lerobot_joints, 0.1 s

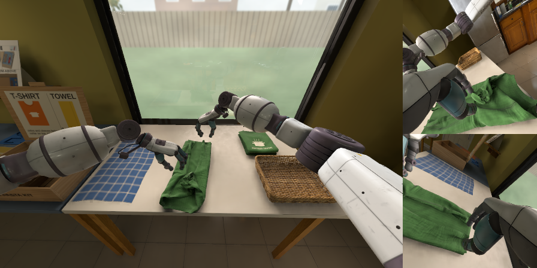R joints 106 22 -74 58 99 -65 -46, 918 -28 101, 0 -1 -100, 26 97 -1, 38, tips 21 29 153, 30 87 155, 6 87 154. L joints 96 56 -76 106 116 -52 -54, 658 119 100, 0 -25 -97, -5 97 -25, 30, tips 21 -33 153, 30 -83 154, 6 -83 154. Torso joints 413. Base. Head 0 35. Camera 232 0 582, 82 0 -57, 0 -100 0
{"right_j1.pos": 105.8, "right_j2.pos": 22.3, "right_j3.pos": -74.3, "right_j4.pos": 58.3, "right_j5.pos": 98.9, "right_j6.pos": -65.3, "right_j7.pos": -46.1, "right_grip.pos": 32, "right_thumb_x.pos": 21.2, "right_thumb_y.pos": 29.1, "right_thumb_z.pos": 153.3, "right_index_x.pos": 29.9, "right_index_y.pos": 87.1, "right_index_z.pos": 154.9, "right_middle_x.pos": 5.6, "right_middle_y.pos": 87.3, "right_middle_z.pos": 154.4, "left_j1.pos": 96.0, "left_j2.pos": 56.4, "left_j3.pos": -75.6, "left_j4.pos": 105.7, "left_j5.pos": 116.0, "left_j6.pos": -51.7, "left_j7.pos": -53.6, "left_grip.pos": 25, "left_thumb_x.pos": 21.2, "left_thumb_y.pos": -33.2, "left_thumb_z.pos": 153.0, "left_index_x.pos": 29.9, "left_index_y.pos": -83.5, "left_index_z.pos": 154.3, "left_middle_x.pos": 5.9, "left_middle_y.pos": -83.1, "left_middle_z.pos": 154.3, "t1.pos": 412.6, "forward.pos": 0.0, "left.pos": 0.0, "turn_left.pos": 0.0, "pan.pos": 0.0, "tilt.pos": 34.9}

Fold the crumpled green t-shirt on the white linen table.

{"right_j1.pos": 104.6, "right_j2.pos": 23.8, "right_j3.pos": -73.2, "right_j4.pos": 59.8, "right_j5.pos": 99.4, "right_j6.pos": -63.8, "right_j7.pos": -46.1, "right_grip.pos": 32, "right_thumb_x.pos": 21.4, "right_thumb_y.pos": 28.8, "right_thumb_z.pos": 153.3, "right_index_x.pos": 29.8, "right_index_y.pos": 87.6, "right_index_z.pos": 154.9, "right_middle_x.pos": 5.7, "right_middle_y.pos": 87.8, "right_middle_z.pos": 154.3, "left_j1.pos": 97.9, "left_j2.pos": 52.6, "left_j3.pos": -74.9, "left_j4.pos": 99.2, "left_j5.pos": 114.6, "left_j6.pos": -54.9, "left_j7.pos": -52.7, "left_grip.pos": 25, "left_thumb_x.pos": 21.3, "left_thumb_y.pos": -32.9, "left_thumb_z.pos": 153.1, "left_index_x.pos": 29.9, "left_index_y.pos": -83.6, "left_index_z.pos": 154.3, "left_middle_x.pos": 5.9, "left_middle_y.pos": -83.2, "left_middle_z.pos": 154.3, "t1.pos": 412.4, "forward.pos": 0.1, "left.pos": -0.1, "turn_left.pos": 0.0, "pan.pos": 0.0, "tilt.pos": 34.9}
